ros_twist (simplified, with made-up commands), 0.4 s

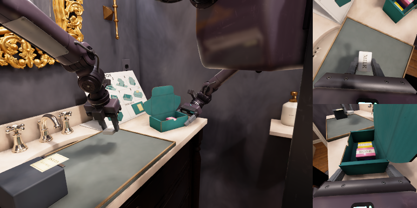R 559 -124 15, -7 87 -49, 100 8 0, 106. L 437 267 97, 32 -27 -91, -65 -76 0, 39. Base. Camera -221 409 344, 86 -44 -24, -46 -89 -3

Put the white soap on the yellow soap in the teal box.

right_twist: {linear: {x: 0.000, y: -0.001, z: 0.000}, angular: {x: 0.00, y: 0.00, z: 0.00}}
right_gripper: {position: 0.103}
left_twist: {linear: {x: 0.092, y: -0.240, z: 0.018}, angular: {x: 0.00, y: 0.01, z: 0.84}}
left_gripper: {position: 0.036}
cmd_vel: {linear: {x: 0.000, y: 0.000}, angular: {z: 0.000}}
